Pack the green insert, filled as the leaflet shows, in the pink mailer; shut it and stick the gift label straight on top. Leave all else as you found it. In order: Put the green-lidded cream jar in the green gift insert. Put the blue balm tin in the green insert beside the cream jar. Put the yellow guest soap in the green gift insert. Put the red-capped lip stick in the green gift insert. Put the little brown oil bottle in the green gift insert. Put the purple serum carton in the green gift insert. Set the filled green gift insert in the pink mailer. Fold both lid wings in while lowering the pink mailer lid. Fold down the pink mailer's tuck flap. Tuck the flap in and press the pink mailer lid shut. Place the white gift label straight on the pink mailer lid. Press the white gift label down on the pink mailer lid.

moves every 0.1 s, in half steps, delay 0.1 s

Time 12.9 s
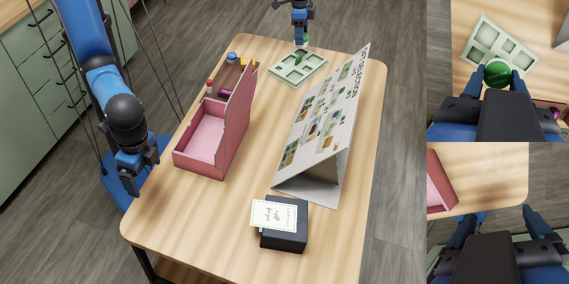C551 R452682370500600500463500407094e418648438 L578691527516599493463499407051e490641543

L565550513
L540562507
L516554503
L502536501
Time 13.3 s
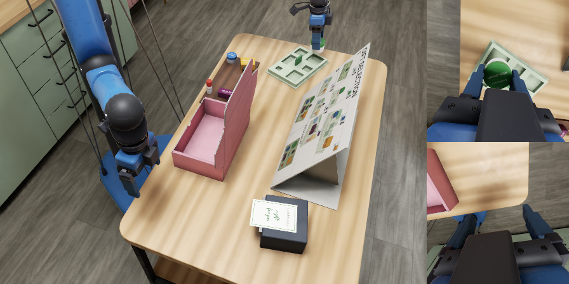C551 R452682370500600500463500407094e418648438 L593701530515599493463499407051e505632543

hold
hold
L498500499
hold
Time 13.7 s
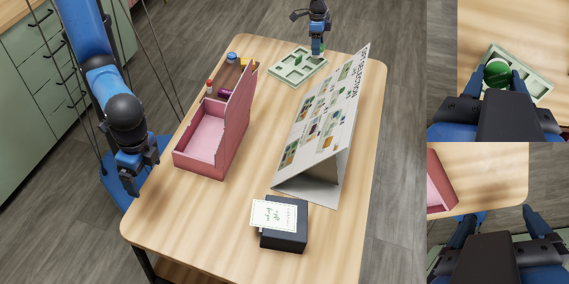C551 R452682370500600500463500407094e418648438 L594705530516598493463500407051e506631543

L500502500501500498500
L500506500500500494500
L500508500500500492500
L500510500498500491500
